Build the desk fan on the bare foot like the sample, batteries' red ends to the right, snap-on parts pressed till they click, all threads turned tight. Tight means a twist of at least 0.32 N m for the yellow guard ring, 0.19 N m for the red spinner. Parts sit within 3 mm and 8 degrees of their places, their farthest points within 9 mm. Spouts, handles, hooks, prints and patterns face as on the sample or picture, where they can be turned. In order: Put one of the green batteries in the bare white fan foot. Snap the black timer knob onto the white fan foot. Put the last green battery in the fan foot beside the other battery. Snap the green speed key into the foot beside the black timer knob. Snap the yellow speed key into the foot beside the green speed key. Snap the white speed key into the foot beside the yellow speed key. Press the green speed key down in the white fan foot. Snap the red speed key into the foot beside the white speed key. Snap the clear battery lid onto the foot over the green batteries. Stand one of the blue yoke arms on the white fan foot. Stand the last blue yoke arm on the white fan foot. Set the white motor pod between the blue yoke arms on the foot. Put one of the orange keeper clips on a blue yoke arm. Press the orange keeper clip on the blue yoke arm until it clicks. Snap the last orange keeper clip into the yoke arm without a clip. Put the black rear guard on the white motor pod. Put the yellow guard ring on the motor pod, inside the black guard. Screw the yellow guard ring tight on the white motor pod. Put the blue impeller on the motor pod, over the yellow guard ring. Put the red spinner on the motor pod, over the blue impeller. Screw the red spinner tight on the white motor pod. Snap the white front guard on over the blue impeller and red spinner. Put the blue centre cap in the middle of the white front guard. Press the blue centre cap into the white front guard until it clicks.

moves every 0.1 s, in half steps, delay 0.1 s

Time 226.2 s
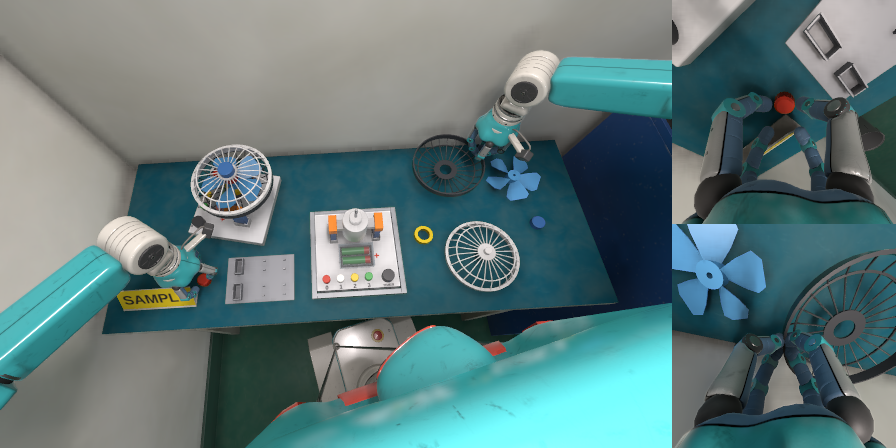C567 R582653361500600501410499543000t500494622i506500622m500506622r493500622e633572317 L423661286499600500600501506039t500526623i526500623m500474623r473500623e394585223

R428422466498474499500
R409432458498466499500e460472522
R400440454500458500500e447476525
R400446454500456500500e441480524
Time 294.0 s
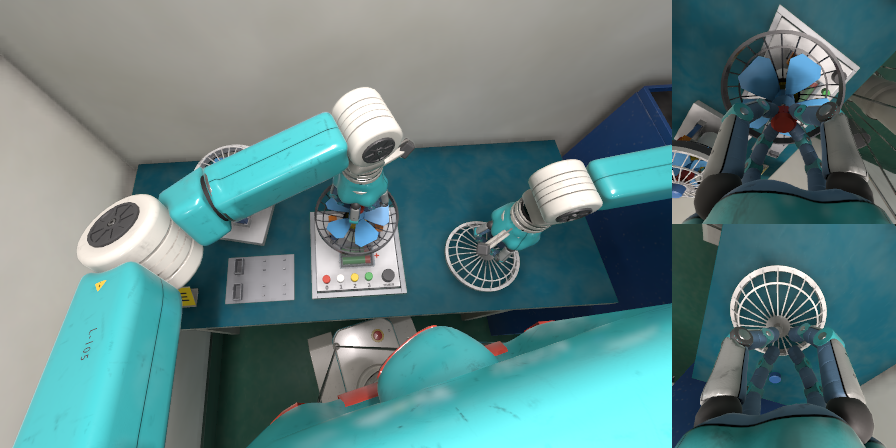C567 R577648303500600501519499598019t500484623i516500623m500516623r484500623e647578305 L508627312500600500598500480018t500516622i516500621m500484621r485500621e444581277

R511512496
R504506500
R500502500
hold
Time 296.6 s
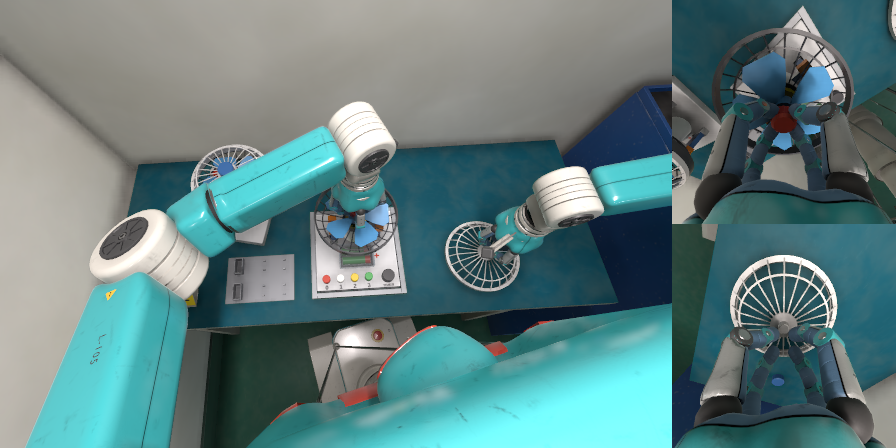C567 R580651303501600501519499598019t500484623i516500623m500516623r484500623e649578304 L507632312502600501599498511018t500516622i516500621m500485621r485500621e445587275

hold
L500498500
hold
hold
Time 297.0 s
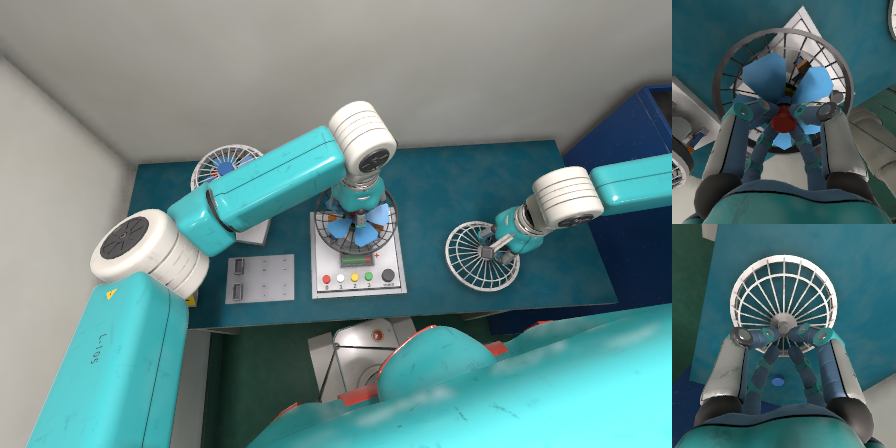C567 R580652303501600501519499598019t500484623i516500623m500516623r484500623e649578304 L507632312501600501599498511018t500516622i516500621m500484621r485500621e445587275

hold
L500498500499512502500
L501498498498522504500
L501498498498528504500
L501498498499534502500
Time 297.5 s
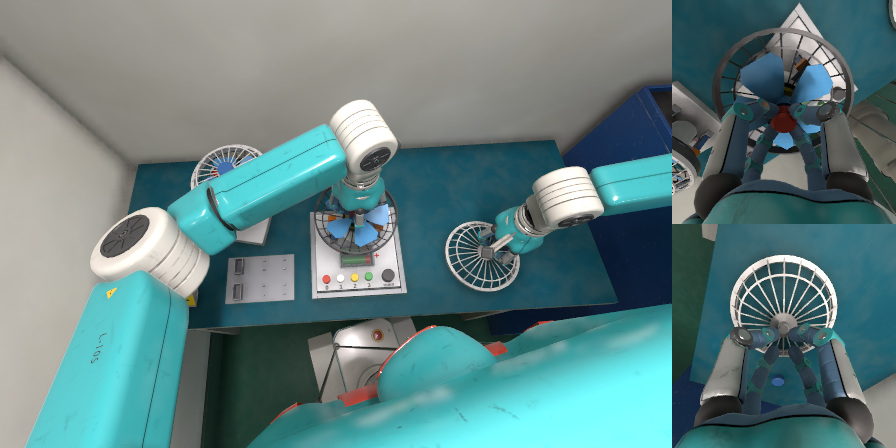C567 R580652303501600501519499598019t500484623i516500623m500516623r484500623e649578304 L507632312500600500600500503018t500516622i516500621m500484621r485500621e445586276

L500498500500562500500
L498498499500592500500
L501498498500606500500
L501498498500610500500e494472508
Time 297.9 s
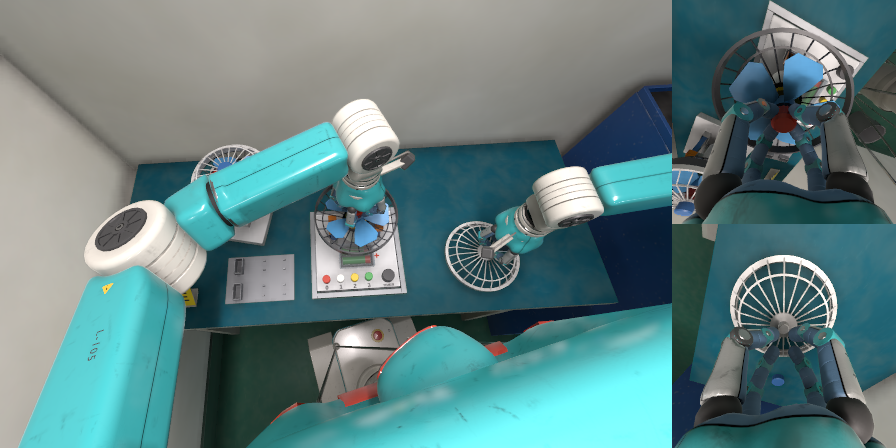C567 R580652303501600501519499598019t500484623i516500623m500516623r484500623e649578304 L507632312500600499595500469018t500516622i516500621m500484621r485500621e445583277

L500498500500610500500
L500498500500610500500
L501498498500612500500
L501498498500610500500
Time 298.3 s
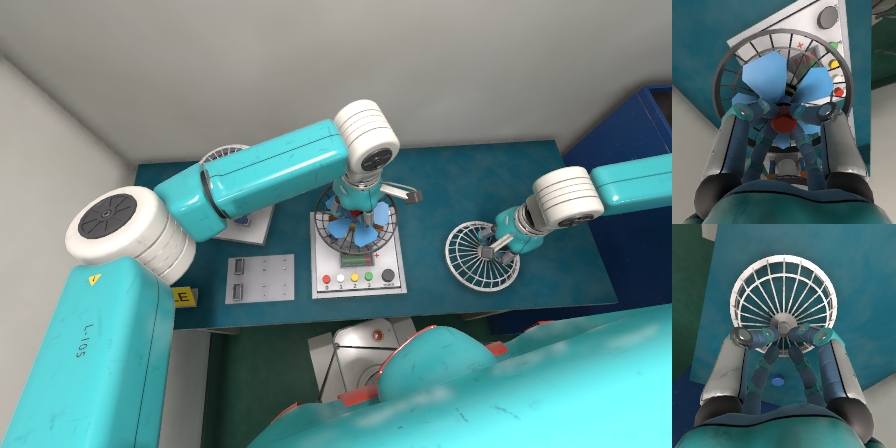C567 R580652303501600501519499598019t500484623i516500623m500516623r484500623e649578303 L507632312499600500533500406018t500516622i516500621m500484621r485500621e444578278

L501498498498610499500
L500498500498610499500
L500498500500610500500e497478505
L501498498500610500500
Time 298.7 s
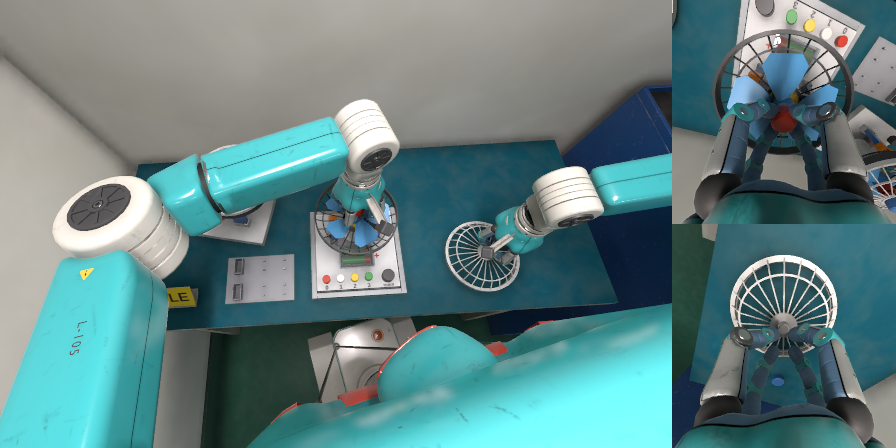C567 R580652303501600501519499598019t500484623i516500623m500516623r484500623e649578303 L507632312499600499463499407018t500516622i516500621m500484621r485500621e443574279

L501498498500612500500
L501498498498612499500
L501498498498610499500
L501500498500610500500
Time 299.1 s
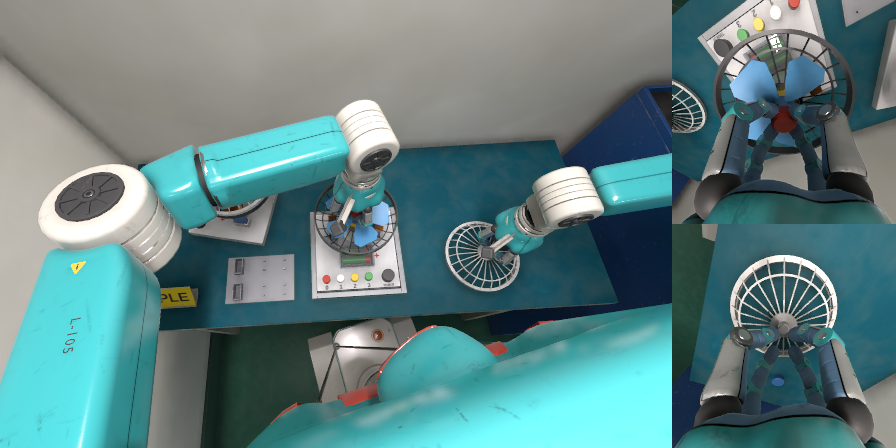C567 R580652303501600501519499598019t500484623i516500623m500516623r484500623e649578303 L507633312499600499404499473018t500516622i516500621m500484621r485500621e443571280

L501500498501610498500
L499498497500610500500e498482504
L499498497500610500500
L500500500500610500500
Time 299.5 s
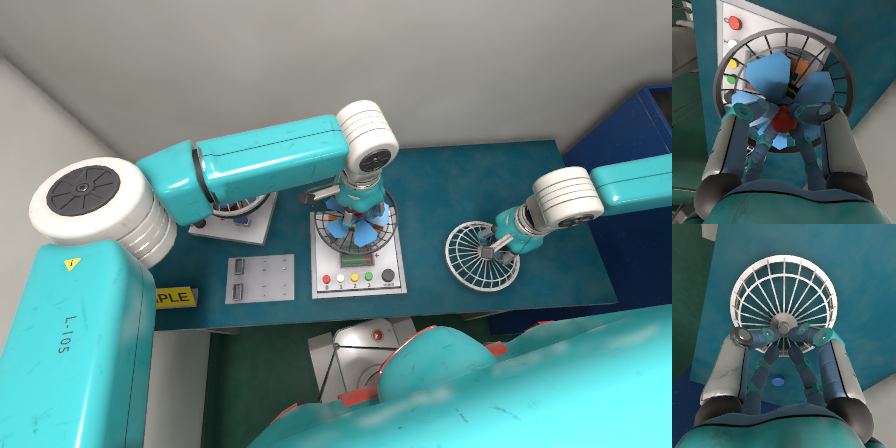C567 R580652303501600501519499598019t500484623i516500623m500516623r484500623e649578304 L507633312499600500414500551018t500516622i516500621m500484621r485500621e443568281

L500500500500612500500
L501500498500610500500
L501500498498610499500
L499500497500610500500
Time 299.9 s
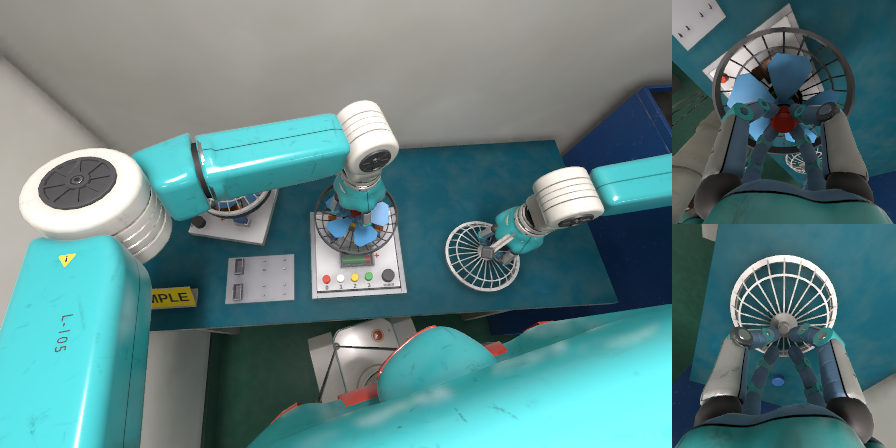C567 R580651303501600501519499598019t500484623i516500623m500516623r484500623e649578304 L507633312500600500478500598018t500516622i516500621m500484621r485500621e443566281

L498500499500612500500e501484503
L500500500500608500500t500481488i473500482m499526483r525500485
L500500500500590500500t500493497i490500496m500510496r509500496
L501498498500564500500t500501500i501500500m500499500r499500500
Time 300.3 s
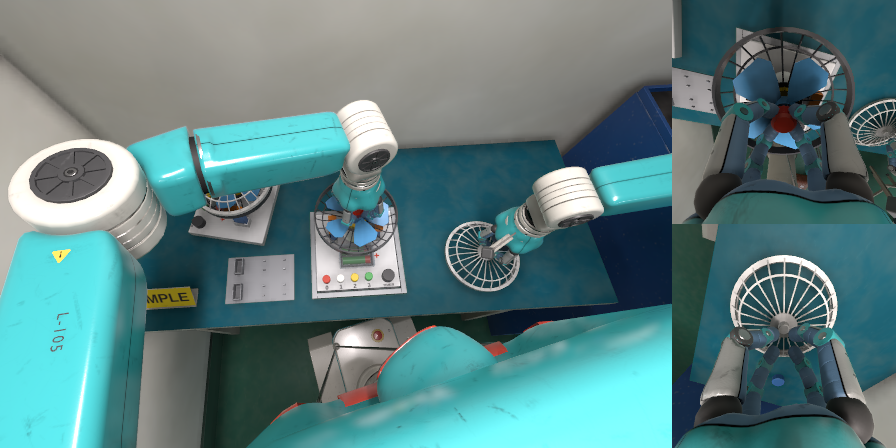C567 R580652303501600501519499598019t500484623i516500623m500516623r484500623e649579304 L507633312500600500555500583018t500516622i516500621m500484621r485500621e444563282

L501496498500536500500t500502500i502500500m500498500r498500500
L501492498500508500500t500503500i502500500m500497500r497500500
L501492498500478500500t500504500i503500500m500497500r497500500
L501494498502452501500t500507500i507500500m500493500r493500500
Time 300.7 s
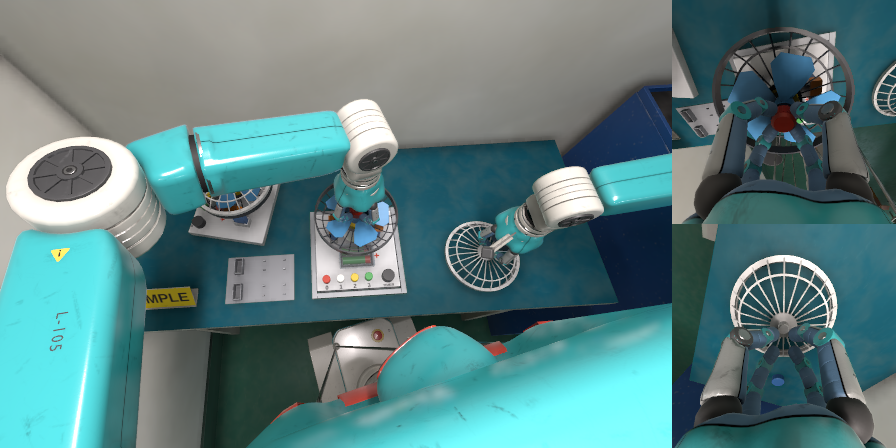C567 R580652303501600501519499598019t500484623i516500623m500516623r484500623e649578304 L507632312500600499578500563023t500519622i519500622m500482622r482500622e444562282

L501496498502422501500t500506501i506500501m500494501r493500501
L501496498500400500500m500495501
L500498500500390500500m500497501
L500498500500388500500i501500500e501508498
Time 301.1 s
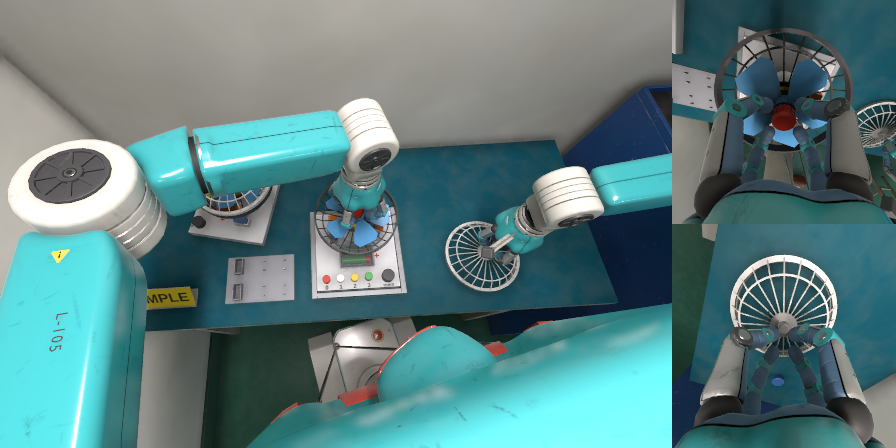C567 R580652303501600501519499598019t500484623i516500623m500516623r484500623e649578304 L507632312500600500535500594037t500526623i525500623m500475623r475500623e443564282

L501498498500388500500i501500500
L501496498500386500500
L499498497500388500500e500508500
L498498499500388500500
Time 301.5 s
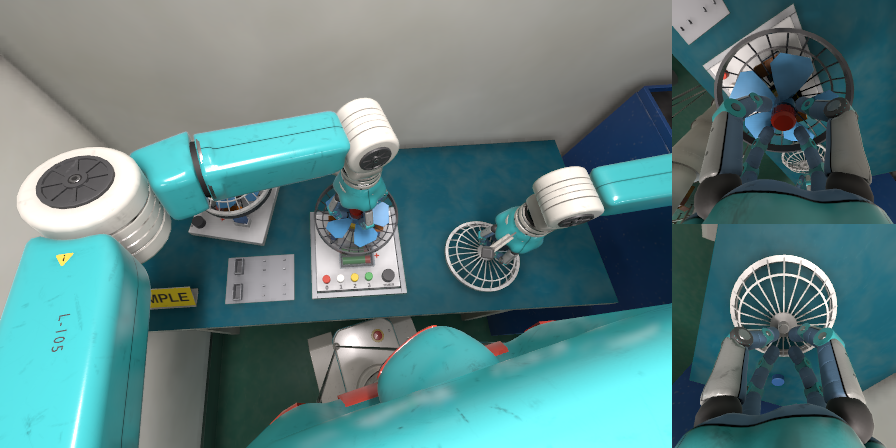C567 R580652303501600501519499598019t500484623i516500623m500516623r484500623e649578303 L507632312500600500454500589039t500526623i526500623m500474623r474500623e443566281

L501498498500390500500
L501496498500388500500
L501496498500388500500
L501498498500388500500
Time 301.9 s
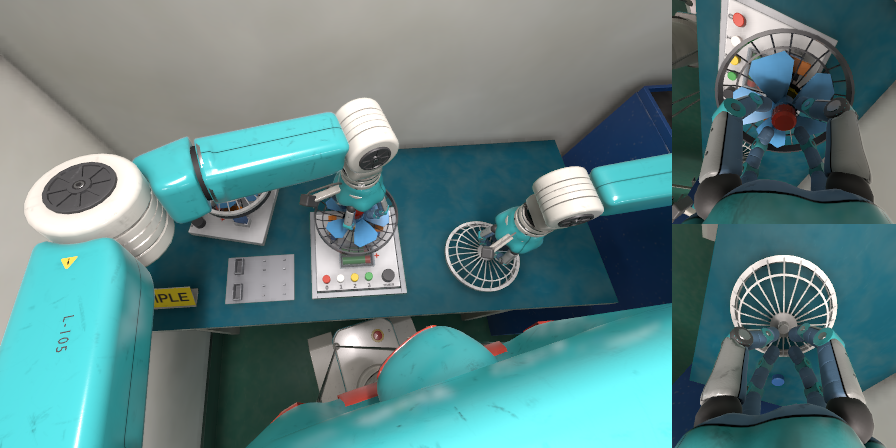C567 R580652303501600501519499598019t500484623i516500623m500516623r484500623e649578304 L507632312500600500404500526039t500526623i526500623m500474623r474500623e443568281

L501498498500390500500e501508498
L500498500500390500500
L498498499499386502500
L499498497499386502500
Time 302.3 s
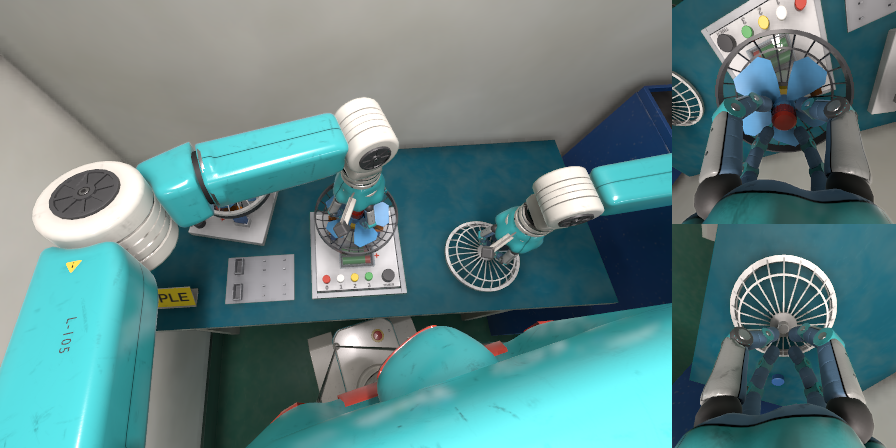C567 R580651303501600501519499598019t500484623i516500623m500516623r484500623e649578304 L507632312500600500415500448039t500526623i526500623m500474623r474500623e443570280

L501498498502390501500
L501498498502388501500
L501498498500388500500
L501498498500388500500e500514496
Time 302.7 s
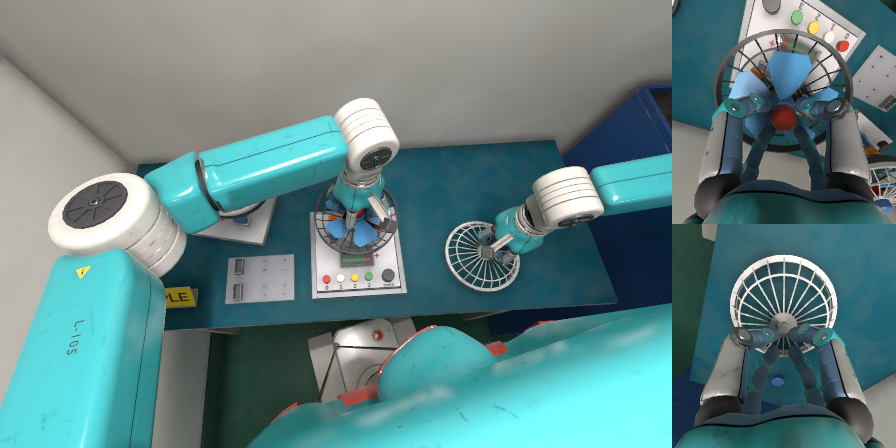C567 R580652303501600501519499598019t500484623i516500623m500516623r484500623e649578304 L507632312499600500471499404039t500526623i526500623m500474623r474500623e443574279

L501498498500388500500
L501496498502386501500
L499498497502388501500
L499498497500388500500
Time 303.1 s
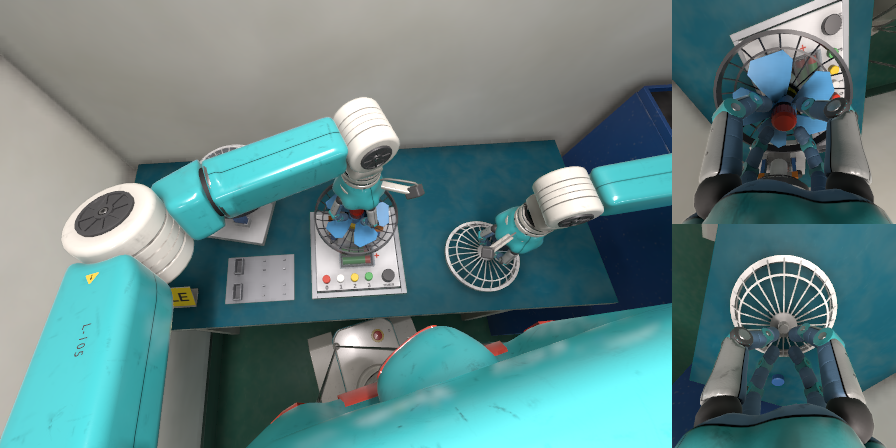C567 R580652303501600501519499598019t500484623i516500623m500516623r484500623e649578304 L507632312499600500560500420039t500526623i526500623m500474623r474500623e444578278

L501498498500390500500
L500498500502394501500t500496500i496500500m500504500r504500500e505520494
L501498498502410501500t500489500i489500500m500511500r511500500
L501496498500434500500t500492497i488500496m500512496r512500496
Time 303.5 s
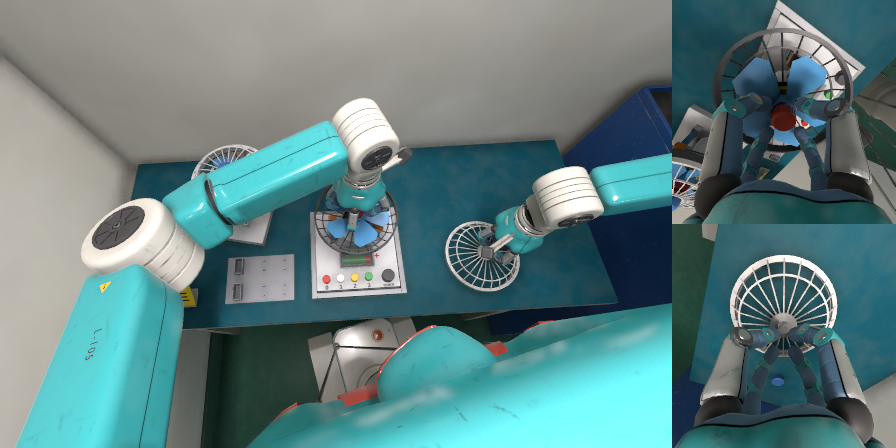C567 R580652303501600501519499598019t500484623i516500623m500516623r484500623e649578304 L507632312500600500599500488038t500525623i526500623m500474623r475500623e445583277

L501498498500466500500t500498500i498500500m500503500r502500500
L500498500500488500500t500498499i498500499m500503499r502500499
L501498498500498500500t500486494i481500491m500519491r519500491
L501500498t500475484i466500476m500534475r534500476
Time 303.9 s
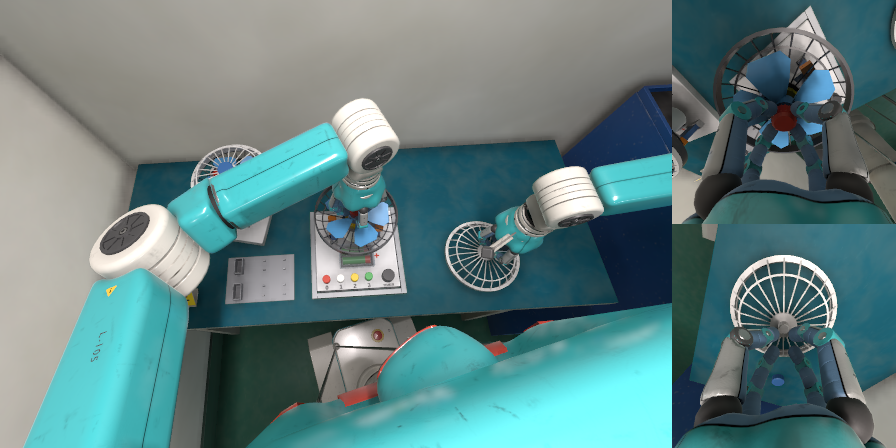C567 R580652303501600501519499598019t500484623i516500623m500516623r484500623e649578304 L507632312500600500598500519025t500519623i519500622m500481623r481500622e445585276

Lt500471478i461500466m500539465r539500466
Lt500473481i464500470m500537469r536500470
Lt500474482i465500472m500536471r535500471
Lm500535471
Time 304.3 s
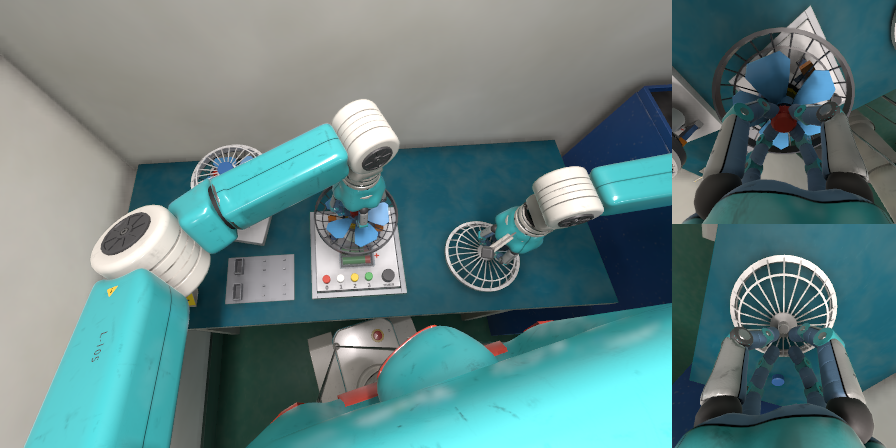C567 R580652303501600501519499598019t500484623i516500623m500516623r484500623e649578304 L507632312500600499598500520018t500516621i516500621m500484621r484500621e445586276

L499496497500504500500t500475483m500535472r535500472
L499496497500524500500i466500473
L500496500500548500500r534500473
L500496500500576500500e494476508
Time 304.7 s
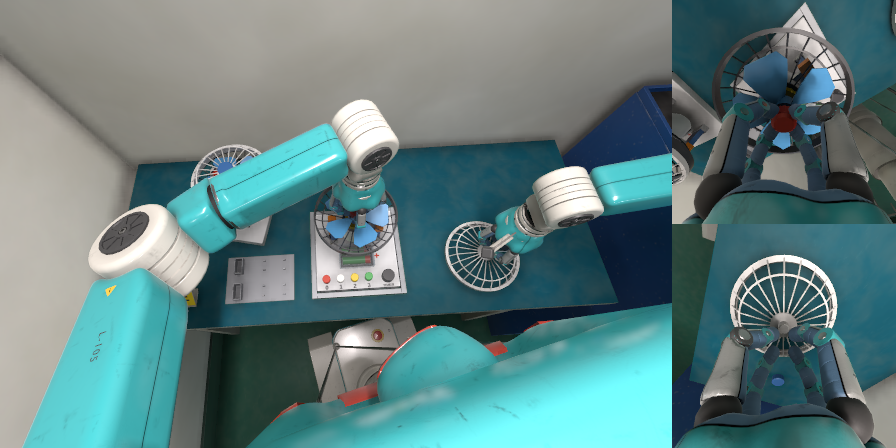C567 R580652303501600501519499598019t500484623i516500623m500516623r484500623e649578304 L507632312500600499600500507018t500516621i516500621m500484621r484500621e445585276

L501496498500598500500
L501496498500610500500
L501496498500612500500
L500496500500610500500
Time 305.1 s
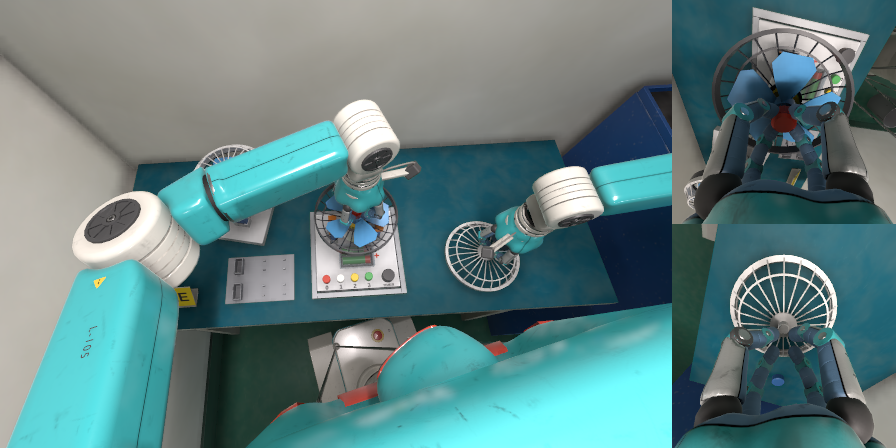C567 R580652303501600501519499598019t500484623i516500623m500516623r484500623e649578304 L507632312499600500580501439018t500516621i516500621m500484621r484500621e444580278

L501496498498612499500
L501496498498614499500e495476506
L501496498501614498500
L501496498500612500500
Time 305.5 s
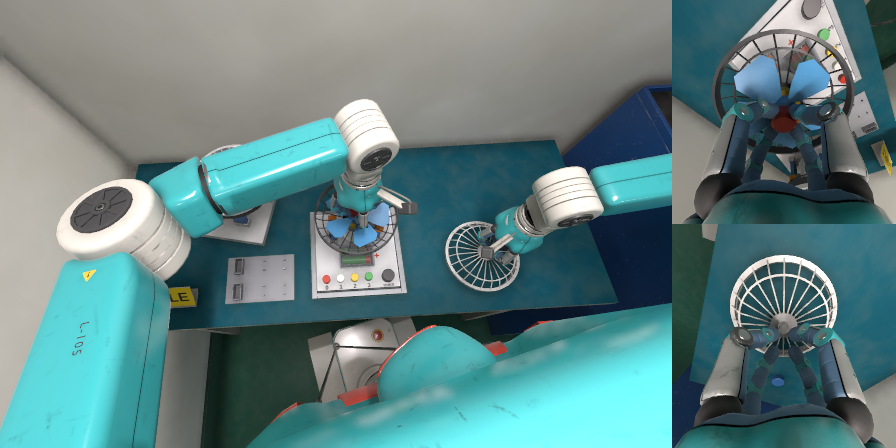C567 R580652303501600501519499598019t500484623i516500623m500516623r484500623e649578304 L507632312499600500509500400018t500516621i516500621m500484621r484500621e443576279

L501496498500612500500
L501496498500612500500
L501496498500612500500e500480504
L501496498500612500500
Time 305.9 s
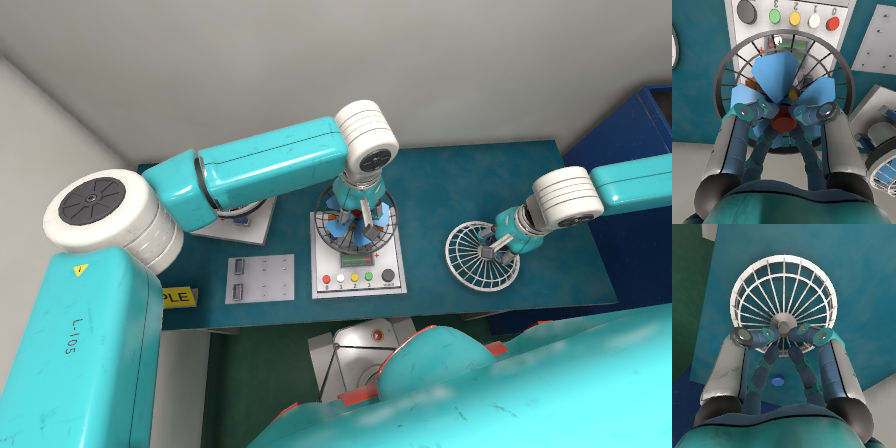C567 R580652303501600501519499598019t500484623i516500623m500516623r484500623e649578304 L507632312500600500433500426018t500516621i516500621m500484621r484500621e443573280

L500496500500612500500
L499498497500612500500
L501496498500612500500
L501496498499612502500
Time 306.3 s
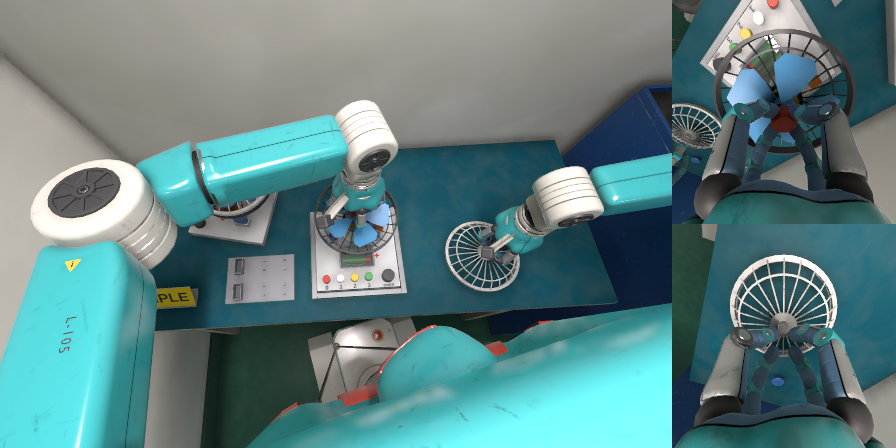C567 R580652303501600501519499598019t500484623i516500623m500516623r484500623e649578304 L507633312500600500400500499018t500516621i516500621m500484621r484500621e443569281

L500496500499612502500e503484504
L501496498500612500500
L501496498500614500500
L499496497500614500500
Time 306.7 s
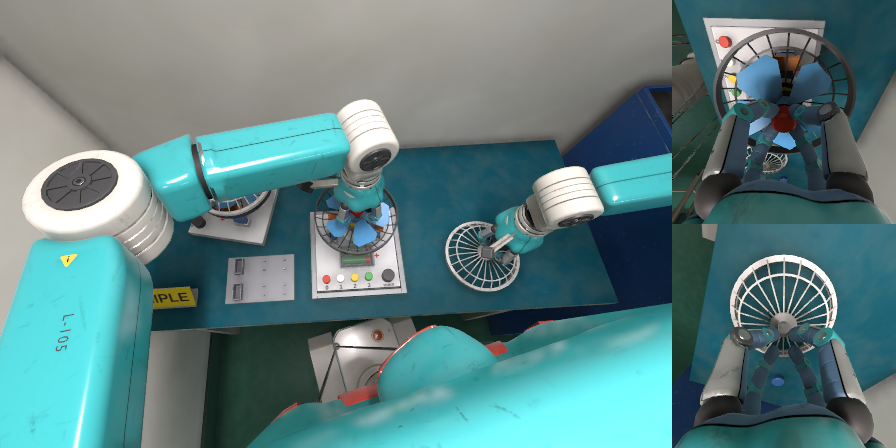C567 R580652303501600501519499598019t500484623i516500623m500516623r484500623e649578303 L507633312499600500432500573018t500516621i516500621m500484621r484500621e443566281

L501496498500612500500
L501496498500612500500e501486503
L501498498500612500500
L500496500500612500500
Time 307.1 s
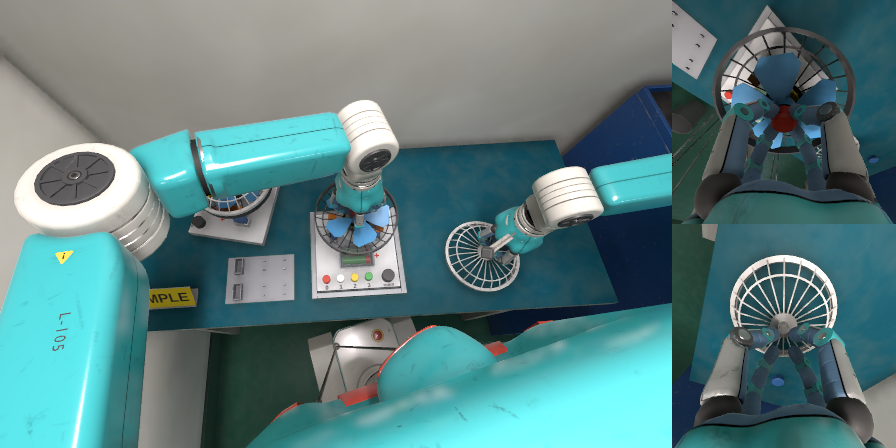C567 R580652303501600501519499598019t500484623i516500623m500516623r484500623e649578304 L507633312499600500508500600018t500516621i516500621m500484621r484500621e444564282

L501496498500608500500t500481488i472500481m500528481r528500481
L501496498500588500500t500493497i489500495m500511495r511500495
L501496498500564500500t500501500i501500500m500499500r499500500
L500496500500536500500t500502500i502500500m500498500r498500500
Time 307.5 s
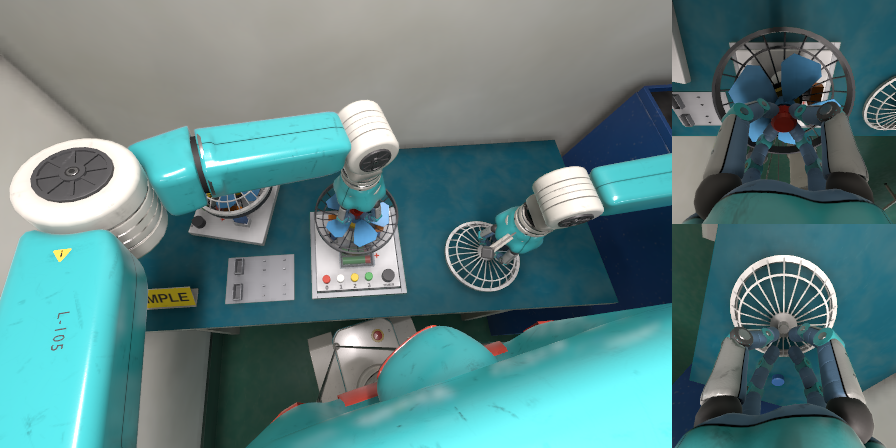C567 R580652303501600501519499598019t500484623i516500623m500516623r484500623e649578304 L507633312499600500571501571020t500517622i517500622m500483622r484500622e444563282

L498494499500510500500t500503500i502500500m500498500r498500500
L499494497500478500500t500503500i503500500m500497500r497500500e502496501
L501496498500452500500t500507500i507500500m500493500r493500500
L501498498500424500500t500506501i506500501r492500501
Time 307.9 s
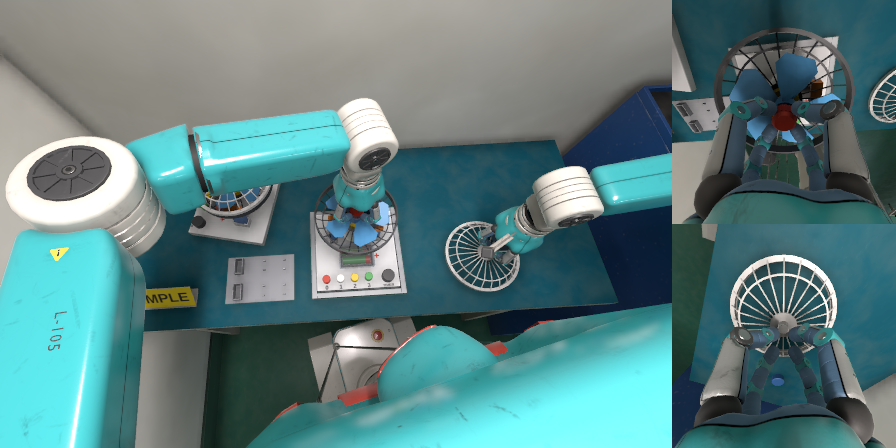C567 R580651303501600501519499598019t500484623i516500623m500516623r484500623e649578304 L507632312499600500570501572027t500521622i520500622m500480622r480500622e444562282

L501498498500400500500i505500501m500495501r495500501
L501496498500388500500m500497501e500504500
L501498498500388500500r499500500
L501498498502388501500
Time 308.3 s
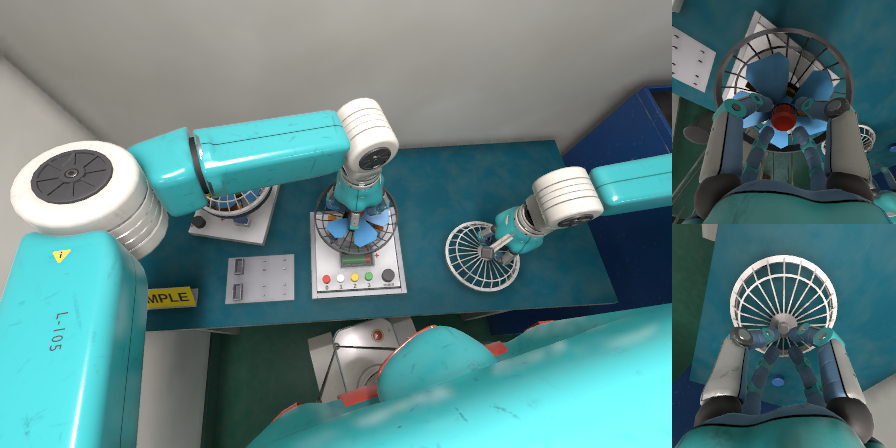C567 R580652303501600501519499598019t500484623i516500623m500516623r484500623e649578303 L507632312500600499504501600038t500526623i526500623m500474623r474500623e444564282

L499498497500388500500t500501500
L499498497500390500500
L500498500500386500500
L501498498500388500500e502504501
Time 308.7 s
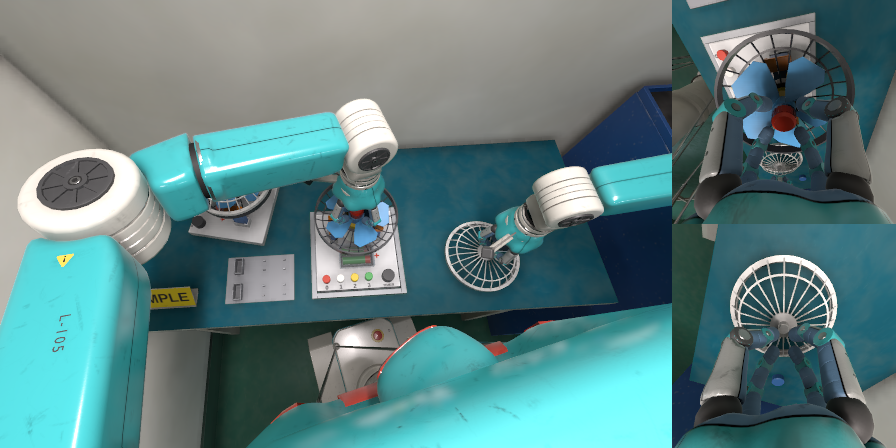C567 R580652303501600501519499598019t500484623i516500623m500516623r484500623e649578303 L507632312500600500430500571040t500527623i526500623m500474623r474500623e443566281

L501496498500388500500
L501496498500388500500
L501498498500388500500
L500498500499388502500
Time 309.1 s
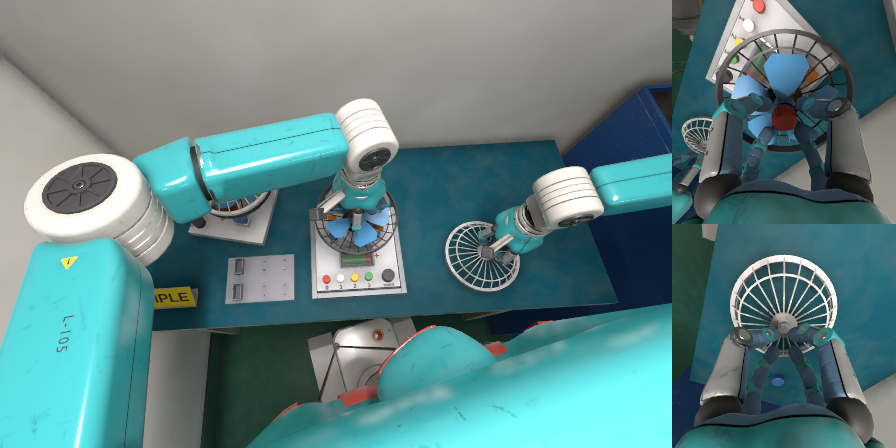C567 R580652303501600501519499598019t500484623i516500623m500516623r484500623e649578304 L507632312500600500400500496040t500527623i526500623m500474623r474500623e443568281

L498498499499386502500
L501496498500388500500
L501498498502388501500
L501498498502388501500
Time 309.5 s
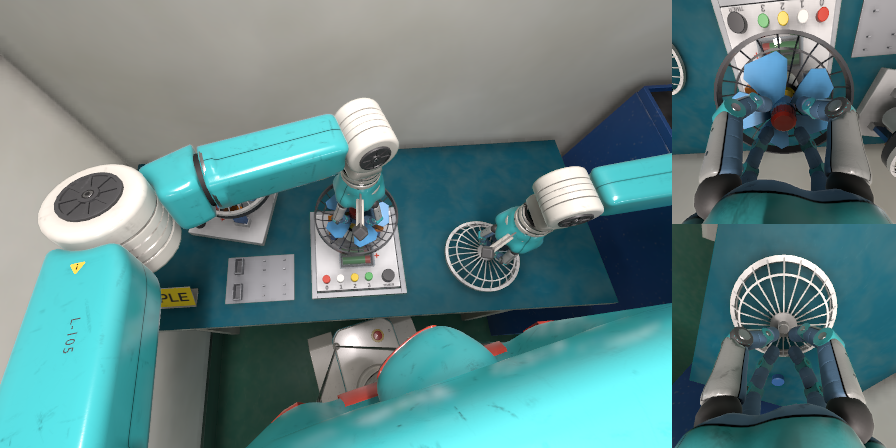C567 R580652303501600501519499598019t500484623i516500623m500516623r484500623e649578304 L507632312500600499435499424040t500527623i526500623m500474623r474500623e443571280

L501498498500388500500e500512496
L499498497500388500500
L499498497500388500500
L501498498500390500500
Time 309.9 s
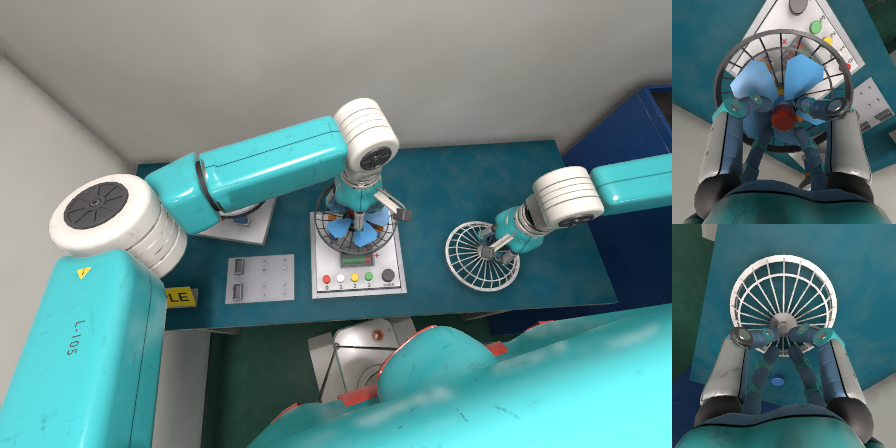C567 R580651303500600501519499598019t500484623i516500623m500516623r484500623e649578303 L507632312499600499503499400040t500527623i526500623m500474623r474500623e443574279

L501496498502388501500
L500498500502388501500e502516496
L501498498500390500500
L501498498500388500500
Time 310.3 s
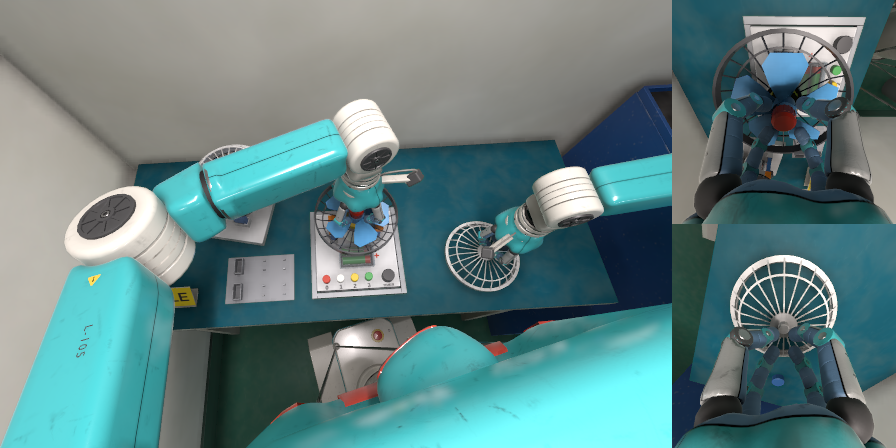C567 R580652303501600501519499598019t500484623i516500623m500516623r484500623e649578304 L507632312500600500575500434040t500527623i526500623m500474623r474500623e444578278

L501498498502392501500t500496500i496500500m500504500r504500500
L499498497502412501500t500488500i489500500m500511500r511500500
L499498497500434500500t500492497i489500496m500512496r511500496
L500498500500464500500t500498500i498500500m500502500r502500500
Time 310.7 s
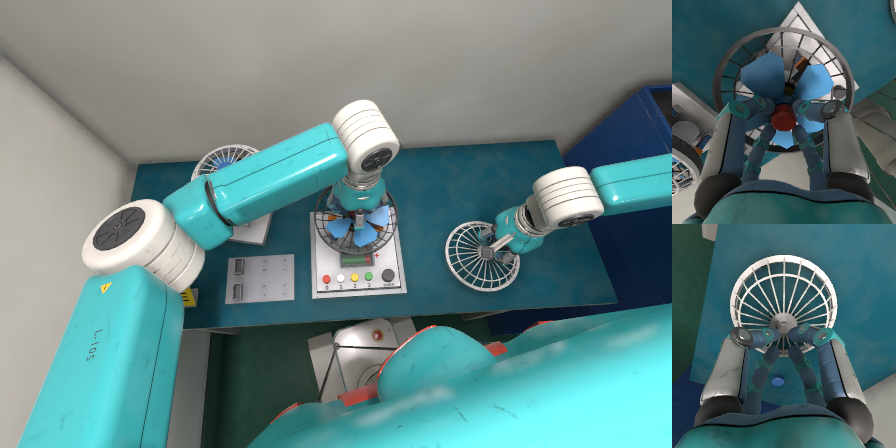C567 R580652303501600501519499598019t500484623i516500623m500516623r484500623e649578304 L507632312500600500600500509027t500520623i520500623m500480623r479500623e445583277

Lt500498499i497500499m500503499r502500499
L501498498t500485494i480500490m500520490r519500491
Lt500474484i465500475m500535475r534500476
Lt500470478i461500466m500539465r539500466
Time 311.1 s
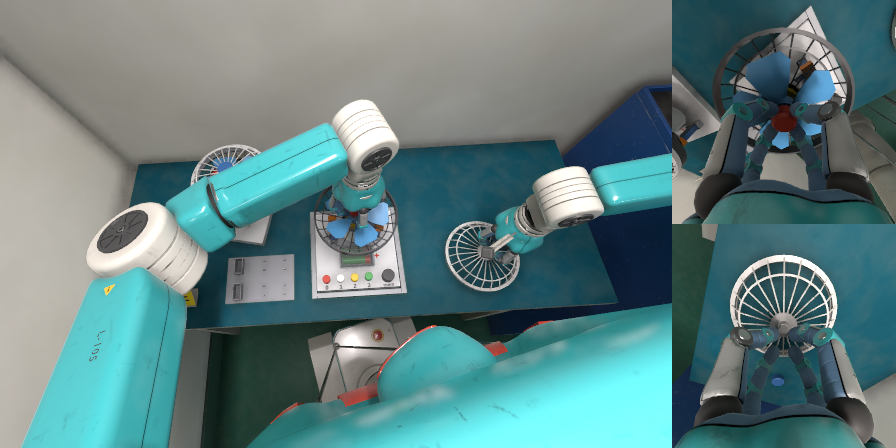C567 R580652303501600501519499598019t500484623i516500623m500516623r484500623e649578304 L507632312500600500598500520020t500517622i517500622m500483622r483500622e445585276

L501498498t500472479i463500468m500538467r537500468
Lt500474481i464500470m500536469r536500470
Lt500474482i464500471m500536470r535500471
L501496498500504500500t500479487i470500479m500531478r530500479
L501496498500522500500t500482489i473500483m500527482r526500483
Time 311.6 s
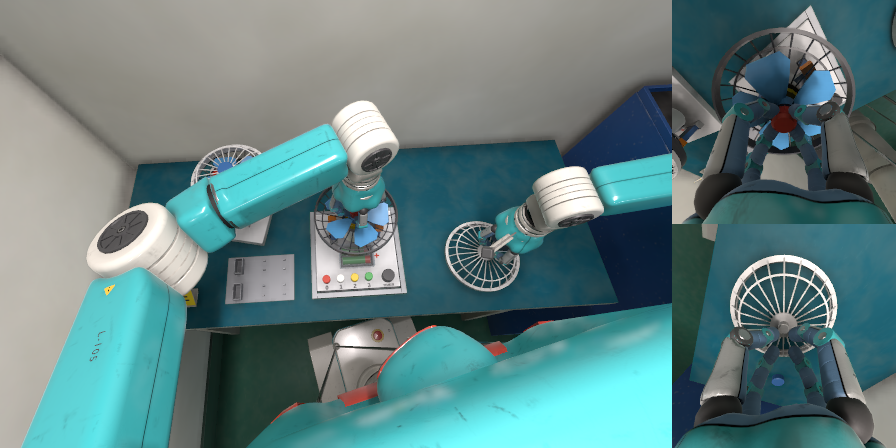C567 R580652303501600501519499598019t500484623i516500623m500516623r484500623e649578304 L507633312500600500598500519019t500516621i516500621m500484621r484500621e445585276

L501496498500546500500e495484504
L501498498500576500500
L500498500500598500500
L500496500500606500500
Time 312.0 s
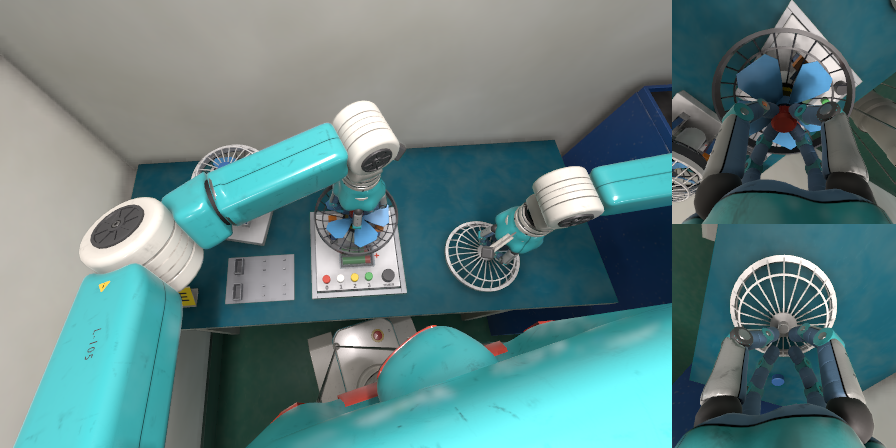C567 R580651303501600501519499598019t500484623i516500623m500516623r484500623e649578304 L508633312499600500599501486019t500516621i516500622m500484622r484500621e444582277

L498496499500608500500
L501498498498608499500e496474507
L501496498498610499500
L501496498500610500500
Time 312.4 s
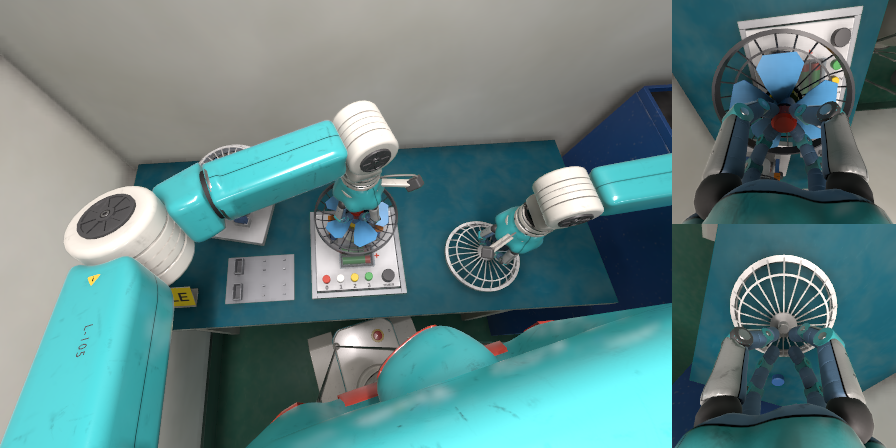C567 R580652303501600501519499598019t500484623i516500623m500516623r484500623e649578303 L507633312500600500560500420019t500516621i516500622m500484622r484500621e443577278

L501498498500608500500
L501496498500608500500
L500496500500610500500
L501496498500610500500
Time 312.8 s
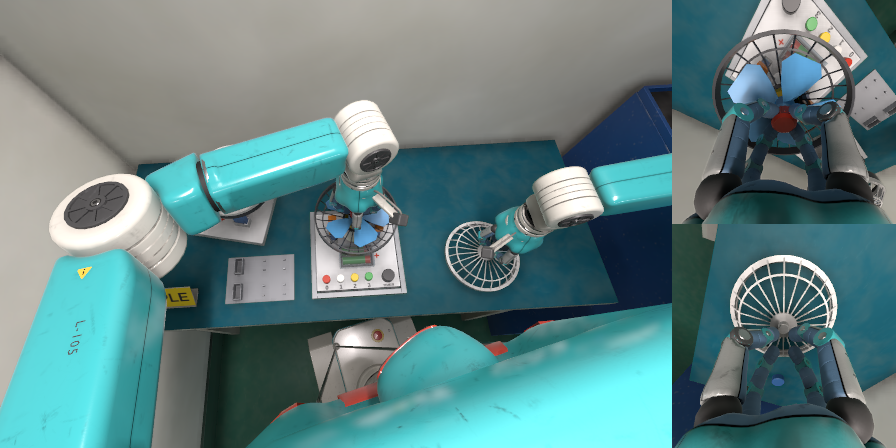C567 R580652303501600501519499598019t500484623i516500623m500516623r484500623e649578303 L507633312500600500493500400019t500516621i516500622m500484622r484500621e443574280

L501496498500612500500e499478506
L501498498500610500500i473500482
L501496498500608500500
L501496498500608500500
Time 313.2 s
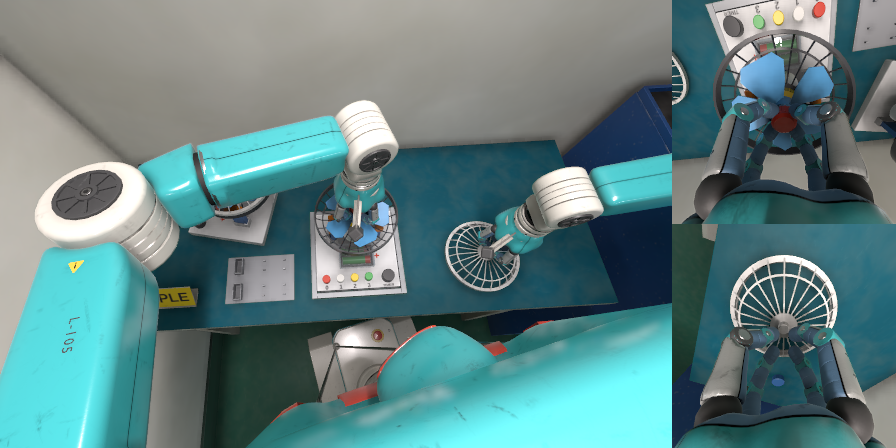C567 R580652303501600501519499598019t500484623i516500623m500516623r484500623e649579304 L507633312500600500417500444019t500516621i516500622m500484622r484500621e443570281

L498496499500610500500
L498496499500610500500
L501498498500610500500
L501498498500610500500e503482504
